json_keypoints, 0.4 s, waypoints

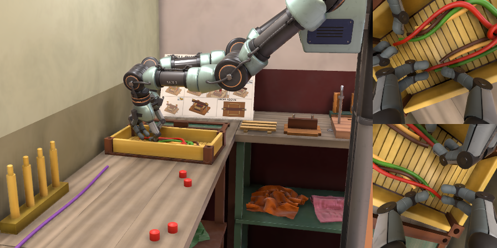R 633 -62 844, 2 31 -95, 88 45 16, 21, tips 0 -20 130, 12 19 131, -12 19 131. L 598 21 843, -2 -31 -95, -81 56 -16, 21, tips 0 20 130, 12 -18 131, -12 -19 131. Base. Camera 152 1390 1278, 22 -94 -26, -97 -22 0
{"right": {"points": [631.2, -99.3, 957.7, 615.2, -71.3, 840.2, 651.6, -52.9, 847.0], "thumb": [0.0, -19.6, 129.6], "index": [11.5, 18.6, 130.9], "middle": [-11.5, 18.9, 130.6]}, "left": {"points": [601.1, 57.7, 957.4, 581.6, 32.4, 839.9, 614.8, 9.5, 846.4], "thumb": [0.0, 19.6, 129.6], "index": [11.5, -18.2, 130.8], "middle": [-11.5, -18.5, 130.6]}, "base": [0.0, 0.0, 0.000]}

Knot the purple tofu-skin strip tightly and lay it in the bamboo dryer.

{"right": {"points": [631.1, -99.7, 962.0, 615.1, -71.7, 844.6, 651.5, -53.2, 851.3], "thumb": [0.0, -20.5, 129.8], "index": [11.5, 18.4, 130.9], "middle": [-11.5, 18.7, 130.3]}, "left": {"points": [602.4, 57.6, 963.4, 581.1, 33.3, 845.9, 615.4, 9.7, 852.1], "thumb": [0.0, 20.3, 129.7], "index": [11.5, -18.2, 130.6], "middle": [-11.5, -19.2, 130.9]}, "base": [0.1, 0.2, 0.000]}
